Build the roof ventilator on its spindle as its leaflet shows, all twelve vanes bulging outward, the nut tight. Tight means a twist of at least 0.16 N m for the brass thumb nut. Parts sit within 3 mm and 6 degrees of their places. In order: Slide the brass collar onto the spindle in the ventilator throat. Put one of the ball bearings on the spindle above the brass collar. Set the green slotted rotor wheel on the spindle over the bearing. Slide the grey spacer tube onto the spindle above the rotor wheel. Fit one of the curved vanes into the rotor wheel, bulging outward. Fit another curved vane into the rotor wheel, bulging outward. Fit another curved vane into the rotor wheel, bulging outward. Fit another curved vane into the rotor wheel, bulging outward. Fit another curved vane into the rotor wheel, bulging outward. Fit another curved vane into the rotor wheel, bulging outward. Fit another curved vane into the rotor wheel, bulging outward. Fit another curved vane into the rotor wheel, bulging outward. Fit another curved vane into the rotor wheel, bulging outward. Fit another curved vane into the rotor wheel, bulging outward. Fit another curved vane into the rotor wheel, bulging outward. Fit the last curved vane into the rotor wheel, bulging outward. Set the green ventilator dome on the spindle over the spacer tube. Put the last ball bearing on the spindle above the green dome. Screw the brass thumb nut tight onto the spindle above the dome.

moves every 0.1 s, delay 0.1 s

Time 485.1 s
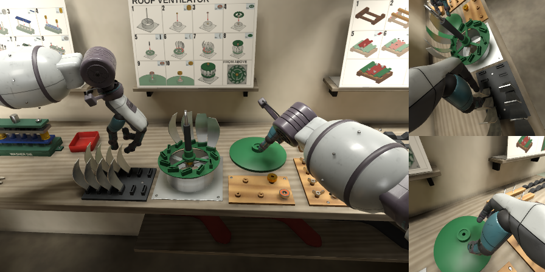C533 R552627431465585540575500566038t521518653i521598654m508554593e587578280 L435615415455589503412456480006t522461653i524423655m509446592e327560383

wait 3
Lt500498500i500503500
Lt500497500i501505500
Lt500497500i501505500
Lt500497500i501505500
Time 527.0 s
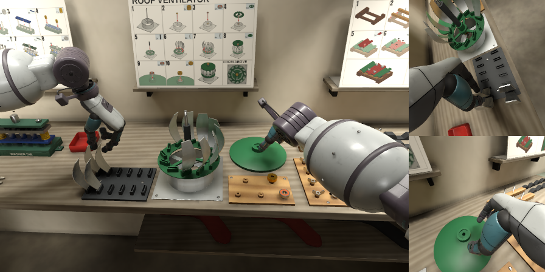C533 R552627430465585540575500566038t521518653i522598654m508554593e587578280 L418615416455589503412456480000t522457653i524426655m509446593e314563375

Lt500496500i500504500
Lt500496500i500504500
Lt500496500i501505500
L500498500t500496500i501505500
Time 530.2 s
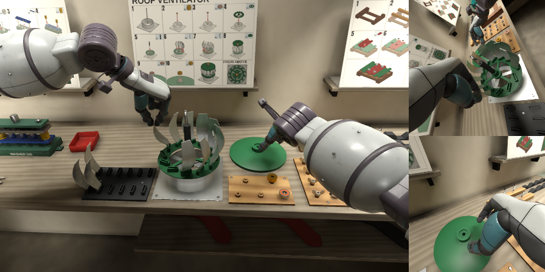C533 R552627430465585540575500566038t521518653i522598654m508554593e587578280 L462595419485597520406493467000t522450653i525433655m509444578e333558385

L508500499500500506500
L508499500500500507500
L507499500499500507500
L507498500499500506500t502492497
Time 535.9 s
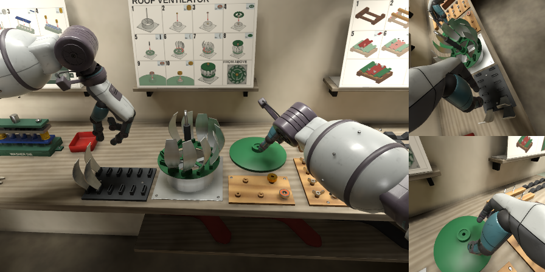C533 R552627431465585540575500566038t521518653i522598654m508554593e587578280 L429602404456589506411457484006t521461653i524423655m509445592e322557380

L472528481499496501500
L481527491
L489523498499499500500
L495514500
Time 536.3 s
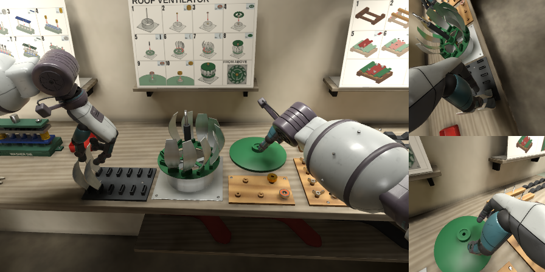C533 R552627430465585540575500566038t521518653i522598654m508554593e587578280 L418613397455589503412456480006t521461653i524423655m509445592e310562372

hold
hold
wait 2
Lt500497500i500501500
Lt500494500i501504501
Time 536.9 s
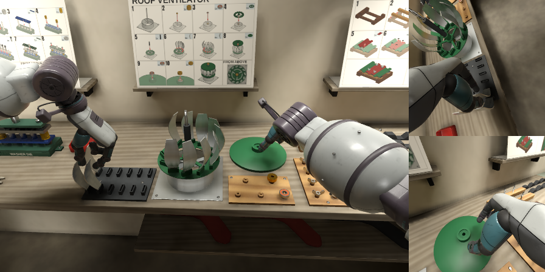C533 R552627430465585540575500566038t521518653i521598654m508554593e587578280 L417615397455589503412456480006t521461653i524423655m509445592e308564371

hold
Lt500494500i501505500
Lt500495500i501507500
Lt500495500i501507500
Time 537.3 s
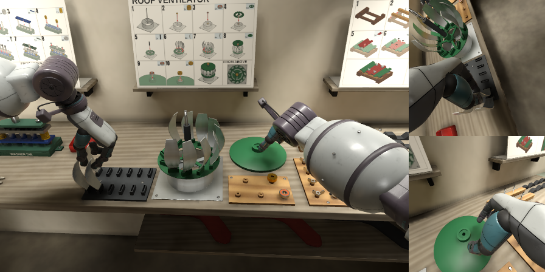C533 R552627430465585540575500566038t521518653i522598654m508554593e587578280 L417615397455589503412456480000t522454654i525428655m509445592e308564371

L500498500t500499499i500505499e501495500
L500488500t500494498i500506497
L501475500t501490497i501509497m500500496
L505462501t501487496i502510496
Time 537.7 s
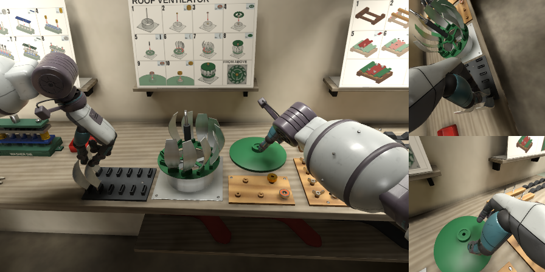C533 R552627431465585540575500566038t521518653i521598654m508554593e587578280 L417612397455589503412456480000t521451653i525433655m509445592e308562371

L509455502501499499500t501489497m500500496
L519459510502499496500i502511496m500500496e513484508
L529469518504498492500m500500496e517487510
L536481525505497489500m500500496e515493510
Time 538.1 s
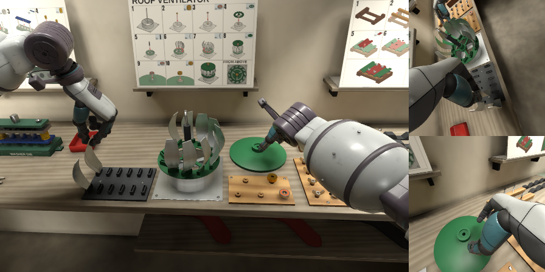C533 R552627430465585540575500566038t521518653i522598654m508554593e587578280 L423595400459591504411460478000t522449653i525433655m509445586e312557373

L539490528506497487500
L539494530507497486500m500500496
L540496529508497485500
L540498525508497487500m500500497
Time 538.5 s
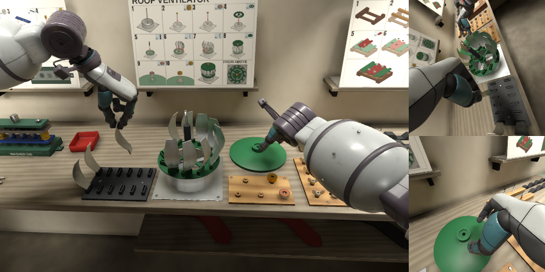C533 R552627431465585540575500566038t521518653i522598654m508554593e587578280 L440591411475596510407479472000t521449653i525433655m509445582e319556378

L539501519508497489500m500499498e516502509
L533504511507498493500
L525506504505499496500
L514505500503499498500
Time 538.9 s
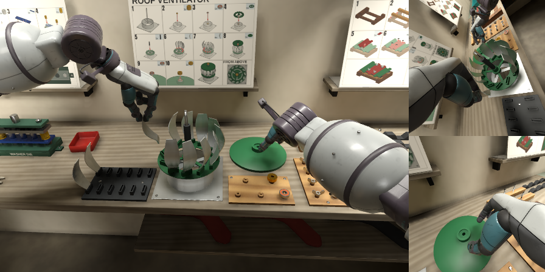C533 R552627431465585540575500566038t521518653i522598654m508554593e587578280 L455591419486597518406493467000t521449653i525433655m509444579e326557382

hold
hold
hold
hold
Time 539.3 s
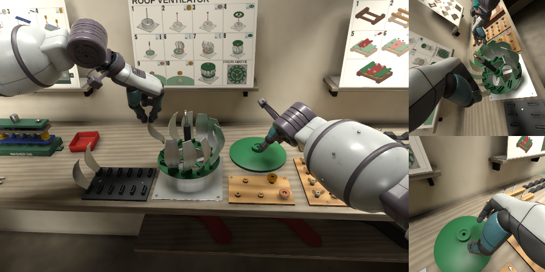C533 R552627431465585540575500566038t521518653i522598654m508554593e587578280 L457592418487597520406495466000t521449653i525433655m509444579e328557383

L503502500500500501500
L505503499500500502500
L506503499500500502500
L506502499500500502500
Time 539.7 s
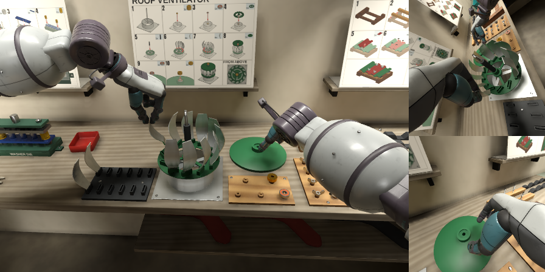C533 R552627430465585540575500566038t521518653i522598654m508554593e587578280 L459593418486597520406493466000t521449653i525433655m509444579e330557384

L505502499500500502500
L505503499500500502500
L504504500
L503505500
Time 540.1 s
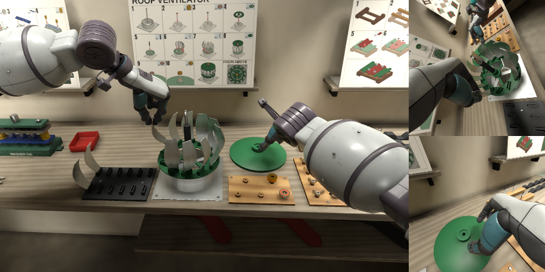C533 R552627430465585540575500566038t521518653i522598654m508554593e587578280 L461594418483597520406491466000t521449653i525433655m509444579e333557385

L503504500500500501500
L505502499499501504500
L507501499499500506500
L508500499499500507500
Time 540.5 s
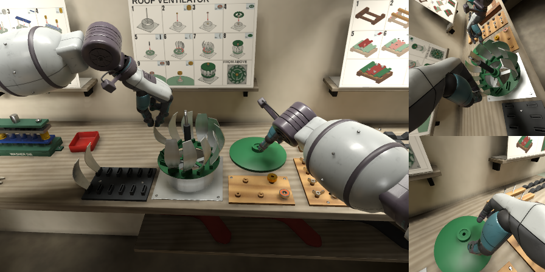C533 R552627431465585540575500566038t521518653i522598654m508554593e587578280 L462595418480596519407487467000t521449653i525433655m509444579e335557386

L507499500500500507500
L507498500500500506500
Re500501500 L507499500499500506500e518490505
L507499500499500507500
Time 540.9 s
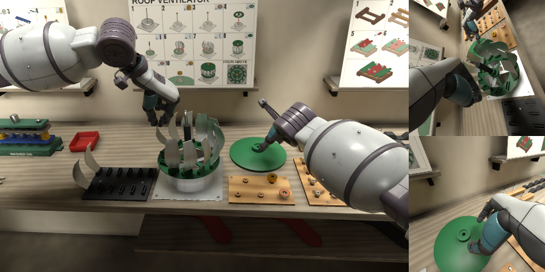C533 R552627430465585540575500566038t521518653i522598654m508554593e587578280 L465595418471594518408479466000t521449653i525433655m509444579e343554389

L507499500499500507500
L507500502497500505500
L505501504495500504500
L504501506494500504500
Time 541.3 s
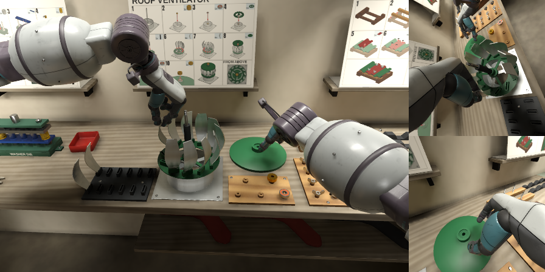C533 R552627430465585540575500566038t521518653i522598654m508554593e587578280 L467595418463592515410470467000t521449653i525433655m509444579e350551391

L503501507494501503500
L503502507494500502500
L502503506494500501500
L501502506494500501500
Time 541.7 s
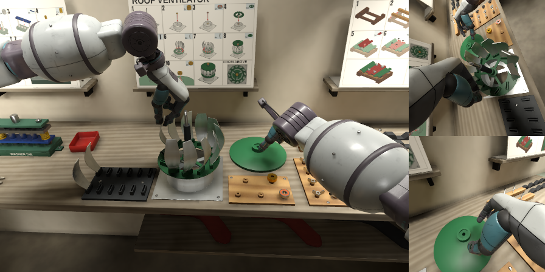C533 R552627430465585540575500566038t521518653i522598654m508554593e587578280 L468596420460591507412463471000t521449653i525433655m509444579e355551392

L500503506495500501500
L501503506496500501500
L501504505496500501500
hold
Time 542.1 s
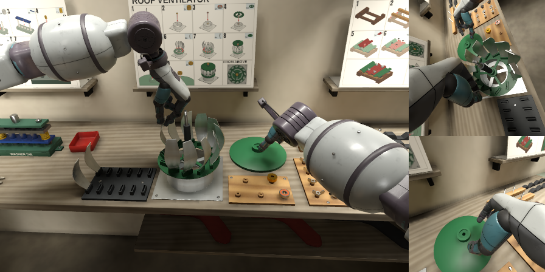C533 R552627431465585540575500566038t521518653i522598654m508554593e587578280 L469597422459591501412460474000t521449653i525433655m509444579e358552393

hold
hold
hold
L500500501500501500500
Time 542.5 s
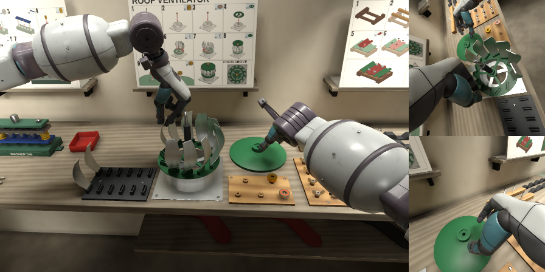C533 R552627430465585540575500566038t521518653i522598654m508554593e587578280 L469597423458591500412460474000t521449653i525433655m509444579e359553393

L503501504500508500500e503498500
L506502508500515500500
L508502509500518500500
L509502509500518500500
